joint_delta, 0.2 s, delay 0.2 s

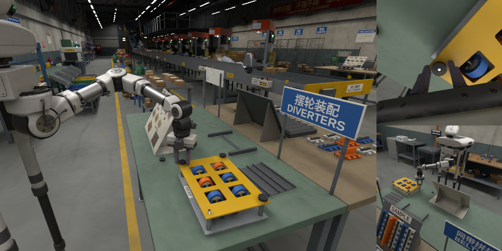R joints -46 105 101 106 77 75 -111, 728 -52 84, 0 0 -100, 81 -59 0, 38. Torso joints 680. Base. Camera 534 -775 534, 27 89 -36, 96 -29 -1

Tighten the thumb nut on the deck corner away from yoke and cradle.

R500500500500500500499462 B500500500
